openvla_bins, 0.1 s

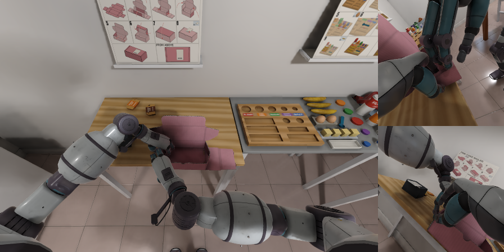R -130 162 665, -28 2 96, -34 -94 -8, 31, tips 21 33 153, 30 84 155, 6 84 155. L -129 141 766, 3 62 78, -100 3 2, 4, tips 20 -46 152, 30 -69 154, 5 -70 152. Base. Head 0 52. Camera 719, 0 -62 -79

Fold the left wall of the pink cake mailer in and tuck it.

128 129 130 128 129 129 65 128 128 128 128 128 128 128 128 128 128 128 128 128 128 128 1 128 130 129 128 126 129 128 126 129 128 128 128 128 128
